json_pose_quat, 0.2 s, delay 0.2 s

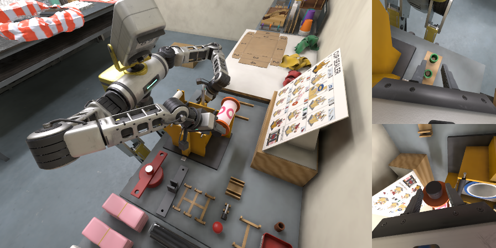R 446 -98 247, 42 50 -76, -87 -1 -49, 56. L 244 191 82, -58 -10 -81, -18 98 1, 38. Base. Camera 565 -501 749, -34 58 -74, 89 46 -5
{"right": {"position": [0.446, -0.098, 0.247], "rotation": [0.349, -0.710, 0.611, 0.005], "gripper": 0.056}, "left": {"position": [0.244, 0.191, 0.082], "rotation": [0.307, 0.089, -0.947, 0.025], "gripper": 0.038}, "base": [0.000, 0.000, 0.000]}

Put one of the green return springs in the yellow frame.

{"right": {"position": [0.423, -0.126, 0.260], "rotation": [0.325, -0.739, 0.589, -0.004]}, "left": {"position": [0.218, 0.185, 0.048], "rotation": [0.306, 0.087, -0.948, 0.028]}}
